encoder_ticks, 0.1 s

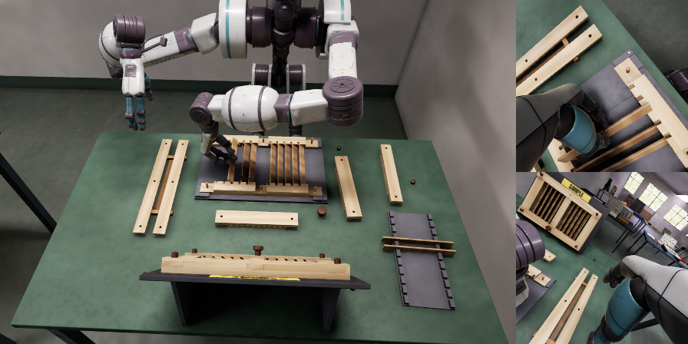R joints 32 70 37 134 77 -100 30, 501 -459 279, 0 0 -100, 100 0 0, 119, tips 21 -14 152, 30 130 154, 6 130 155. L joints 126 -1 -101 103 89 -86 12, 493 -188 49, 7 70 -71, -2 71 70, 0, tips 21 -47 153, 34 -68 155, 9 -68 155. Torso joints 378. Base. Camera 1409 -53 1055, -64 -2 -76, -3 100 0
2408,2840,2472,3568,2924,907,2388,119,21,-14,152,30,130,154,6,130,155,3477,2037,894,3218,3066,1070,2185,0,21,-47,153,34,-68,155,9,-68,155,378,0,0,2048

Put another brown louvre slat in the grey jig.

2408,2840,2472,3568,2925,907,2388,119,21,-13,152,30,130,154,6,130,155,3471,2037,896,3211,3072,1070,2177,0,23,-63,148,32,-58,151,8,-59,150,378,0,0,2048
